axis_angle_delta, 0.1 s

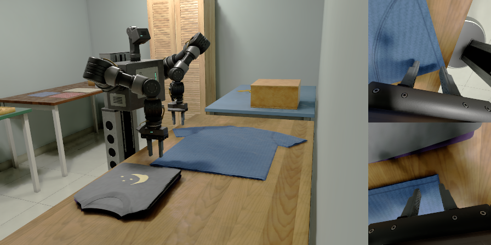R 505 -458 50, 0 0 -100, -99 -14 0, 40. L 319 27 49, 0 0 -100, -99 -14 0, 44. Base. Camera 1278 -1471 527, -51 82 -26, 86 51 -4

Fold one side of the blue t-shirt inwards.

right position: 0.0 0.0 -1.8; rotation: 0.10 -0.99 0.03 0.1
left position: -0.2 0.0 -1.9; rotation: -0.55 -0.68 -0.48 0.1
base: 0.0 0.0 0.0
